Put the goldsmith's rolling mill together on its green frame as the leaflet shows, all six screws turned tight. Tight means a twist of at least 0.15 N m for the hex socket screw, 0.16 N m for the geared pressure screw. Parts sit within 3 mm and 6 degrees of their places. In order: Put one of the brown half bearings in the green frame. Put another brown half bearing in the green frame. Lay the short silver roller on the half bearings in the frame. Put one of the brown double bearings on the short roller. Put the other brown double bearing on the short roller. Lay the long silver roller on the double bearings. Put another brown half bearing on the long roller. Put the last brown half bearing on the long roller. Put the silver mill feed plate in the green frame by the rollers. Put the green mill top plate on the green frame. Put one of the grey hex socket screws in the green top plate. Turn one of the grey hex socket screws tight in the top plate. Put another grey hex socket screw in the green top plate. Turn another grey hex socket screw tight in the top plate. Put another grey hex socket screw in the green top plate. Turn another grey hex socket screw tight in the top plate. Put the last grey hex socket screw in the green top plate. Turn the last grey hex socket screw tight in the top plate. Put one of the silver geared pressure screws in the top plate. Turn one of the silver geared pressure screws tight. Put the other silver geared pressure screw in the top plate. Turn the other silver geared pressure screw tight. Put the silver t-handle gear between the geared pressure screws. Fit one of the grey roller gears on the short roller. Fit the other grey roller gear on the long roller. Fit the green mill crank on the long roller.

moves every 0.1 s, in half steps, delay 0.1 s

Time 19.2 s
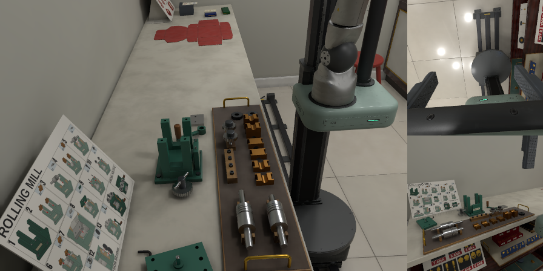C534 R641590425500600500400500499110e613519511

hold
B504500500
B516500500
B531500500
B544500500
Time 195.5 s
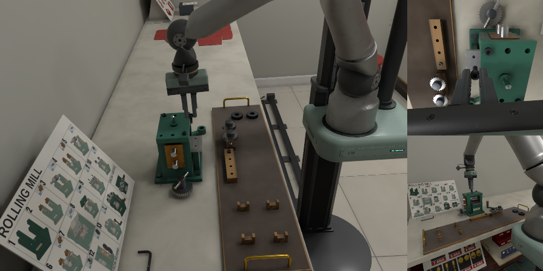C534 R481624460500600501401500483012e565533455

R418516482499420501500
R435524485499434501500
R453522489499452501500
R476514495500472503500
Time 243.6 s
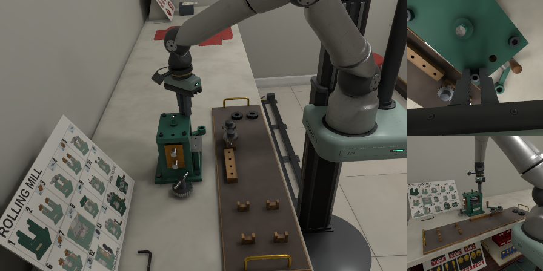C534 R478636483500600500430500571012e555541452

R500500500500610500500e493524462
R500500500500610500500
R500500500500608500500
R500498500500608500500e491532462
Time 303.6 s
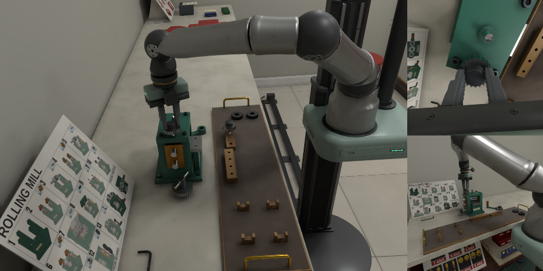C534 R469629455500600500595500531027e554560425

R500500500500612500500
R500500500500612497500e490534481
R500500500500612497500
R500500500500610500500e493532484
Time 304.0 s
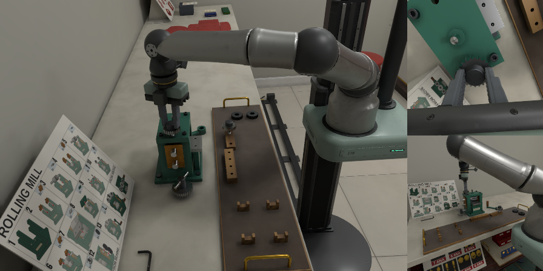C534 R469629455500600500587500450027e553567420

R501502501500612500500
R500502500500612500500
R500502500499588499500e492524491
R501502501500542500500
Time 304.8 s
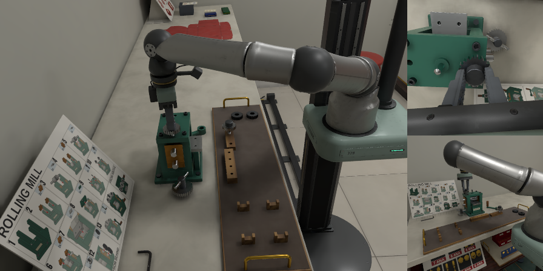C534 R469629455500600500514500401027e551575417

hold
hold
hold
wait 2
R501490501500498500500
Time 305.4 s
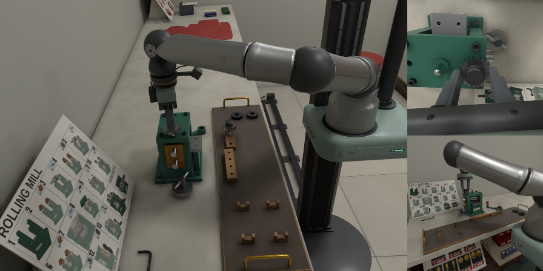C534 R469629455500600500513500401039e551575417

R504480504500492500500
R513474516500478500500
R525472529500460500500
R536478543499442501500e521462507
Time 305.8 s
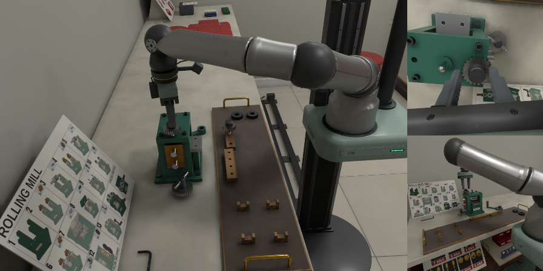C534 R470625457500600500521500402039e552573418

R546492553500426500500e523460509
R549508559500420500500e522460512
R547518557500418500500
R547528554500418500500
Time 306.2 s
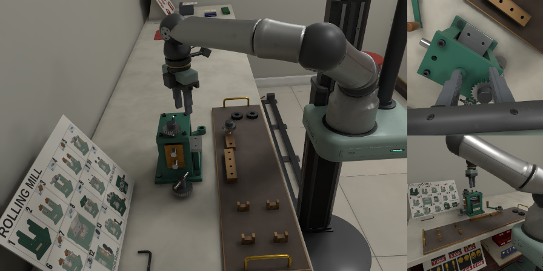C534 R480623468500600499567500425039e556564420

R546536553500418500500
R545540552503418500500e511466523
R543542550503418500500e508470526
R540544547500420500500e502468534
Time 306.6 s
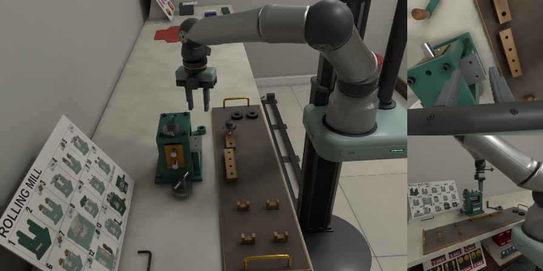C534 R490631479500600500598500479039e560555425

R540546550500420500500e499466542
R540548547500418500500e497464545
R542548546500418500500e495466549
R542546549500418500500e494468554
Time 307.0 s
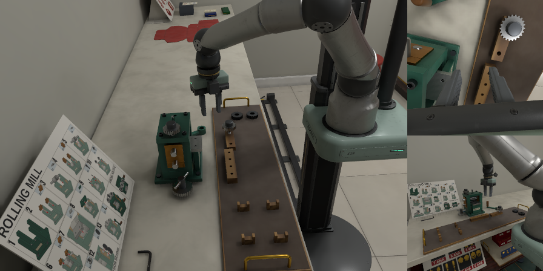C534 R499641490500600499592500539039e560547434

R542544549501418501500
R540542547501422501500
R538538544500428500500
R528526534501446499500
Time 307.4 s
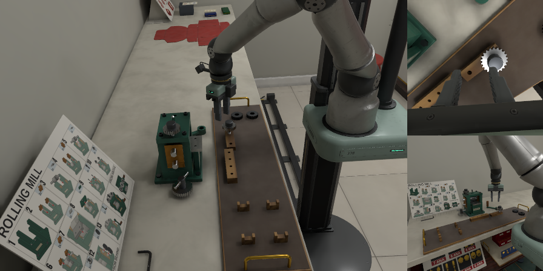C534 R508652501499600500552501585039e558540447

R518514521501466499500
R510508510500482500500
hold
hold
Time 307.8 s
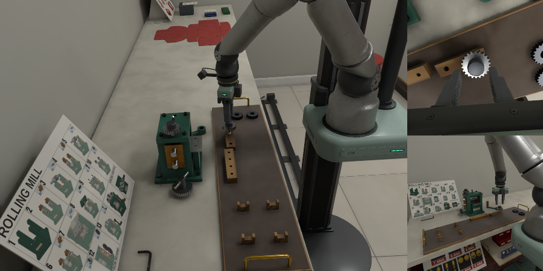C534 R513656506500600500525500597039e557538454

hold
hold
R500508500
R500518500
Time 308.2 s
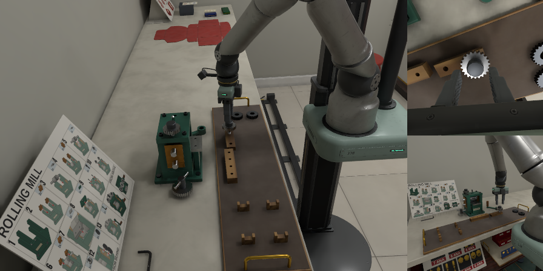C534 R513656506500600500525500597039e557538455

R500528500
R500530500
R500522500
R501514501
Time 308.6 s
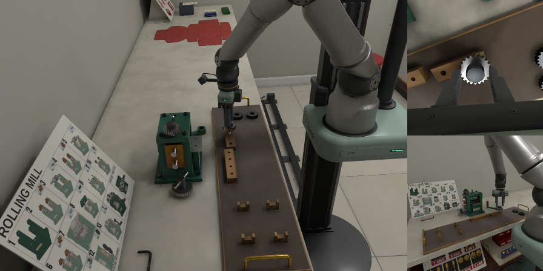C534 R513661506500600500525500597039e554540455

hold
R500502500
hold
hold
R500500500500500500461
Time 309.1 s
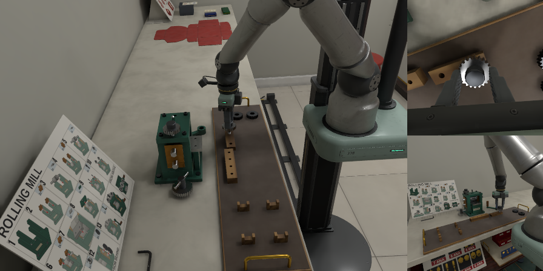C534 R513663506500600500525500597039e552541456

hold
hold
hold
R500496500e502502490
R500488500
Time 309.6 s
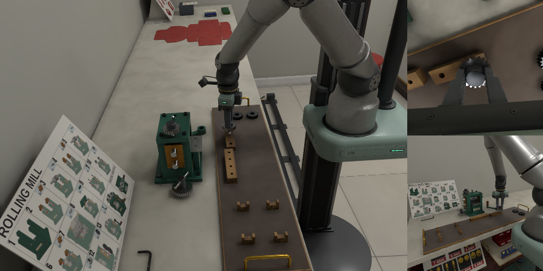C534 R513663506500600500525500597027e552541456

R497476497500496500500
R494460497500488500500
R486448491500468500500
R473438487500446500500
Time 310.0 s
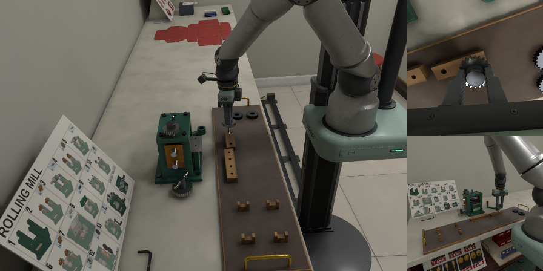C534 R512658506500600500521500598027e556539454

R466434483500430500500
R459432478500418500500
R456432475500414500500e528478520
R454432475500414500500e522484520
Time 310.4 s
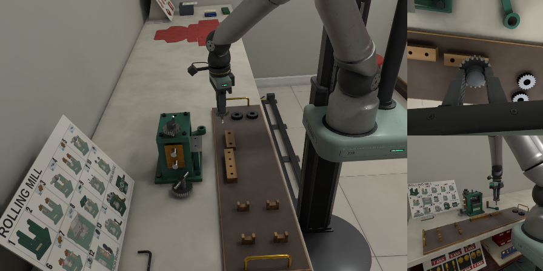C534 R505644502500600500471500596027e564532458

R454436475500414500500e515486521
R451438475499414501500e508490520
R447440471499412501500
R445444470500414500500
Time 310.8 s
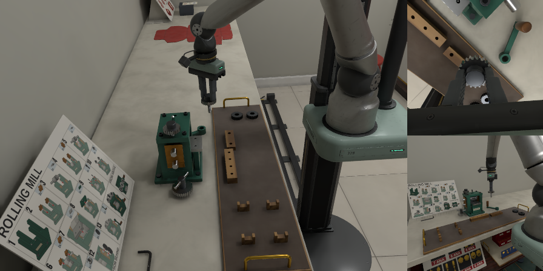C534 R495629496500600500418500557027e568529462

R441452468500414500500
R437464467499414501500
R434480464499414501500
R435496465500418503500
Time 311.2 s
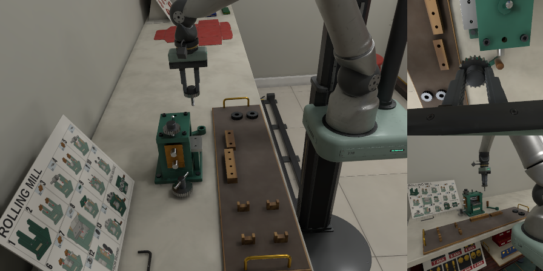C534 R482619489500600500400500494027e564531465

R447508471501432501500
R464510480500452500500
R480508488499472501500
R493504496
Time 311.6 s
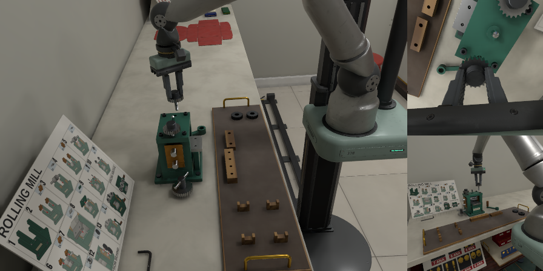C534 R470620483500600500416500445027e555536466

hold
hold
hold
R499506501
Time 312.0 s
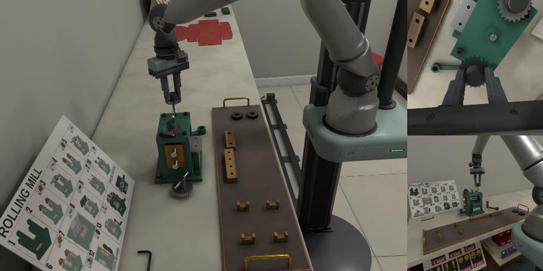C534 R469620482499600500419500442027e555536466

R499512501
R499514501e494508491
R500514500e494506491
R501514499
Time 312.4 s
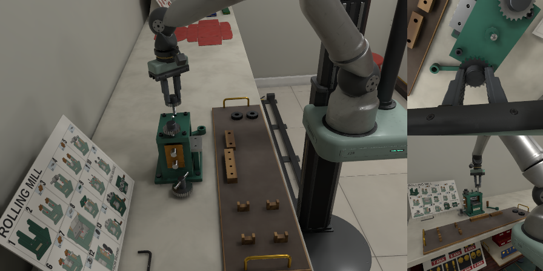C534 R469623483499600500419499442027e554537465

R501514501
R500516500
R499516501
R500512500
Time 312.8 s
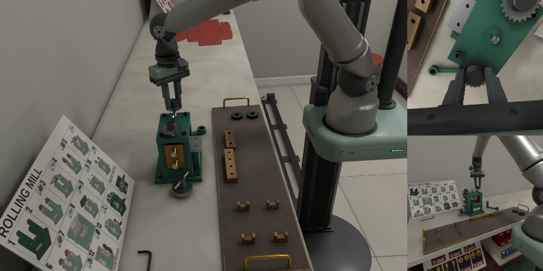C534 R469627483499600500419500442027e553538464

R500506500
R500502500
hold
hold
R500502500500546500500
